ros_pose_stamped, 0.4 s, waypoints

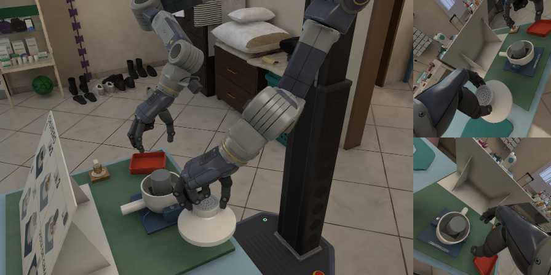R 487 26 193, -1 0 -100, 100 0 -1, 68, tips 15 6 124, 24 88 126, 6 88 125, -10 40 66, -21 39 59. L 489 311 206, 0 0 -100, -82 57 0, 48, tips 15 -13 124, 23 -76 126, 6 -77 126, -10 -43 56, -22 -41 51. Base. Camera 717 771 666, -39 -76 -52, -88 47 -3
right_pose: {position: {x: 0.4873, y: 0.0256, z: 0.1926}, orientation: {x: -0.707, y: -0.707, z: 0.003, w: 0.002}}
right_gripper: {position: 0.0678}
right_thumb: {thumb_x: 0.0152, thumb_y: 0.0056, thumb_z: 0.1243}
right_index: {index_x: 0.0237, index_y: 0.0883, index_z: 0.1256}
right_middle: {middle_x: 0.0058, middle_y: 0.0884, middle_z: 0.1253}
right_ring: {ring_x: -0.0098, ring_y: 0.0402, ring_z: 0.0663}
right_little: {little_x: -0.0213, little_y: 0.0394, little_z: 0.0594}
left_pose: {position: {x: 0.4889, y: 0.3107, z: 0.2059}, orientation: {x: -0.464, y: 0.886, z: 0.001, w: 0.001}}
left_gripper: {position: 0.0481}
left_thumb: {thumb_x: 0.0149, thumb_y: -0.0134, thumb_z: 0.1244}
left_index: {index_x: 0.0233, index_y: -0.0761, index_z: 0.1256}
left_middle: {middle_x: 0.0057, middle_y: -0.0770, middle_z: 0.1258}
left_ring: {ring_x: -0.0099, ring_y: -0.0427, ring_z: 0.0558}
left_little: {little_x: -0.0217, little_y: -0.0415, little_z: 0.0509}
base: {forward: 0.0000, left: 0.0000, turn_left: 0.000}

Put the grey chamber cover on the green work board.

right_pose: {position: {x: 0.4997, y: 0.0801, z: 0.1436}, orientation: {x: -0.707, y: -0.707, z: -0.001, w: 0.002}}
right_gripper: {position: 0.0677}
right_thumb: {thumb_x: 0.0153, thumb_y: 0.0057, thumb_z: 0.1243}
right_index: {index_x: 0.0234, index_y: 0.0879, index_z: 0.1256}
right_middle: {middle_x: 0.0058, middle_y: 0.0883, middle_z: 0.1253}
right_ring: {ring_x: -0.0098, ring_y: 0.0409, ring_z: 0.0659}
right_little: {little_x: -0.0211, little_y: 0.0395, little_z: 0.0593}
left_pose: {position: {x: 0.4894, y: 0.3111, z: 0.2057}, orientation: {x: -0.465, y: 0.885, z: 0.001, w: 0.000}}
left_gripper: {position: 0.0326}
left_thumb: {thumb_x: 0.0168, thumb_y: -0.0385, thumb_z: 0.1195}
left_index: {index_x: 0.0219, index_y: -0.0640, index_z: 0.1236}
left_middle: {middle_x: 0.0058, middle_y: -0.0630, middle_z: 0.1225}
left_ring: {ring_x: -0.0101, ring_y: -0.0421, ring_z: 0.0561}
left_little: {little_x: -0.0213, little_y: -0.0415, little_z: 0.0510}
base: {forward: 0.0000, left: 0.0001, turn_left: 0.000}
